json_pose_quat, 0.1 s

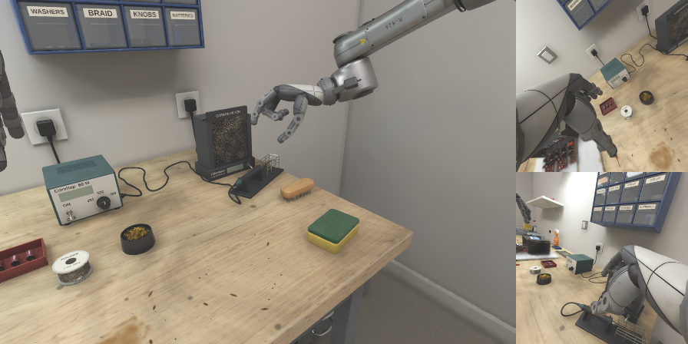R 764 -282 169, 12 63 -77, 77 43 47, 38, tips 12 13 134, 16 88 135, 7 47 80, -11 44 71. L 657 173 265, 0 0 -100, -100 0 0, 104, tips 9 10 133, 25 -112 135, 6 -113 135, -11 -113 131. Camera 255 137 359, 73 -55 -42, -61 -79 -2
{"right": {"position": [0.764, -0.282, 0.169], "rotation": [0.091, -0.423, -0.840, -0.327], "gripper": 0.038, "thumb": [0.012, 0.013, 0.134], "index": [0.016, 0.088, 0.135], "middle": [0.007, 0.047, 0.080], "ring": [-0.011, 0.044, 0.071]}, "left": {"position": [0.657, 0.173, 0.265], "rotation": [0.000, 0.707, -0.707, -0.001], "gripper": 0.104, "thumb": [0.009, 0.010, 0.133], "index": [0.025, -0.112, 0.135], "middle": [0.006, -0.113, 0.135], "ring": [-0.011, -0.113, 0.131]}}

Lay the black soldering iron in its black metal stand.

{"done": true}
